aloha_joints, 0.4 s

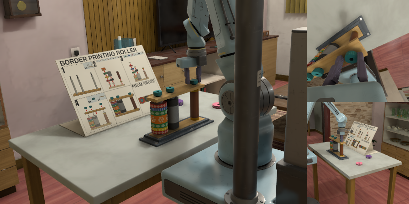R joints 8 18 -27 123 -1 48 144, 396 -196 176, 0 0 -100, -33 -95 0, 36. Torso joints 498. Base. Camera -436 779 489, 71 -64 -30, -68 -73 -5
[0.134, 0.308, -0.470, 2.153, -0.012, 0.845, 2.511, 0.50, 0.498, 0.000, 0.000, 0.000]

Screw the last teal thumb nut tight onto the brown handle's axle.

[0.282, 0.309, -0.272, 2.120, -0.099, 0.847, 1.750, 0.50, 0.498, 0.000, 0.000, 0.000]
